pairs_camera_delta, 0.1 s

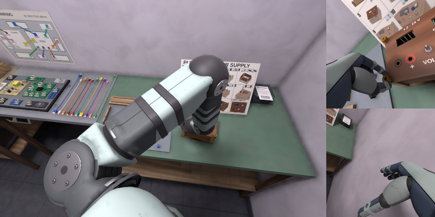R 521 276 55, 0 62 79, 69 -57 45, 81, tips 13 -10 103, 18 89 104, 3 90 105, -11 90 102. L 103 93 777, -1 61 79, 24 77 -59, 5, tips 11 -26 105, 17 -50 106, 6 -37 59, -8 -35 52. Base. Head 43 52. Camera 763, 0 -62 -79

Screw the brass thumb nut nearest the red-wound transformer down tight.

R: position x=+0 y=+0 z=+0 | L: position x=+0 y=+0 z=+0 rotation rx=-0.1 ry=+0.0 rz=+0.0 grip=-5 thumb thumb_x=+0 thumb_y=-14 thumb_z=-3 index index_x=+2 index_y=+14 index_z=-5 middle middle_x=+0 middle_y=+0 middle_z=+0 ring ring_x=+0 ring_y=+0 ring_z=+0 | base forward=+0 left=+0 turn_left=+0.0
